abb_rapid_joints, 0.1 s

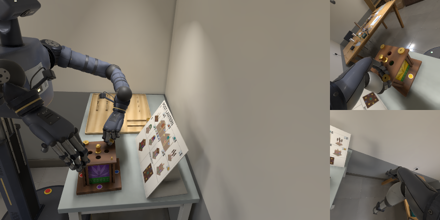R joints 94 95 -63 126 82 -90 45, 399 -420 418, 0 0 -100, 97 -26 0, 96, tips 15 -12 123, 21 106 124, 4 106 125, -13 107 122, -28 104 102. L joints 67 24 -79 99 92 -64 -39, 425 -42 171, 1 0 -100, 29 96 1, 17, tips 18 -30 124, 24 -61 125, 5 -63 124, -9 -41 58, -21 -40 53. Torso joints 764. Base. Camera 614 -836 817, 5 87 -50, 99 1 11
T_ROB_R: MoveAbsJ [94.4,94.9,-62.5,126.4,82.1,-89.9,44.6], vmax, fine, tool0;
T_ROB_R: g_MoveTo 96.0;
T_ROB_R: Set_thumb [15.0,-12.1,123.1];
T_ROB_R: Set_index [21.1,105.7,124.2];
T_ROB_R: Set_middle [4.0,106.3,125.3];
T_ROB_R: Set_ring [-12.5,106.7,121.6];
T_ROB_R: Set_little [-28.1,104.4,102.2];
T_ROB_L: MoveAbsJ [67.4,24.0,-79.0,99.1,91.6,-64.5,-38.6], vmax, fine, tool0;
T_ROB_L: g_MoveTo 16.9;
T_ROB_L: Set_thumb [17.6,-30.2,124.0];
T_ROB_L: Set_index [23.7,-60.8,124.7];
T_ROB_L: Set_middle [5.3,-63.4,124.4];
T_ROB_L: Set_ring [-9.4,-40.5,57.8];
T_ROB_L: Set_little [-21.4,-40.5,52.6];
Set_torso [764.2];
Set_base [0.0,0.0,0.0];

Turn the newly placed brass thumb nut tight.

T_ROB_R: MoveAbsJ [94.3,95.0,-62.7,126.1,82.0,-89.6,44.4], vmax, fine, tool0;
T_ROB_R: Set_thumb [14.9,-12.0,123.1];
T_ROB_L: MoveAbsJ [68.9,16.3,-78.4,86.1,103.5,-79.2,-68.2], vmax, fine, tool0;
T_ROB_L: g_MoveTo 2.3;
T_ROB_L: Set_thumb [15.5,-44.7,119.5];
T_ROB_L: Set_index [22.5,-54.7,123.1];
T_ROB_L: Set_middle [5.9,-56.8,122.1];
T_ROB_L: Set_ring [-9.9,-41.4,56.5];
T_ROB_L: Set_little [-21.3,-41.2,51.6];
Set_base [0.2,0.0,0.0];
